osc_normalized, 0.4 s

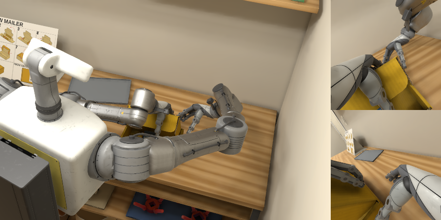R 671 -125 879, -62 44 -66, 70 68 -20, 104, tips 9 -10 133, 25 113 135, 6 113 136, -11 113 131. L 567 -92 932, 1 -21 -98, -99 -13 1, 104, tips 8 19 130, 25 -112 135, 7 -113 135, -11 -113 132. Base. Camera -522 -645 2111, 66 34 -67, 50 -86 6

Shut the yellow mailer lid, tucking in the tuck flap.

[-0.042, -0.003, 0.001, 0.002, 0.002, 0.028, -1.00, 0.000, 0.000, 0.000, 0.000, 0.000, 0.000, 0.000, 0.000, 0.000, 0.000, 0.000, 0.000, -0.031, -0.009, 0.008, 0.001, -0.013, 0.015, -1.00, 0.005, -0.060, 0.023, 0.000, 0.000, 0.000, 0.000, 0.000, 0.000, 0.000, 0.000, 0.000, 0.000, 0.000, 0.000]
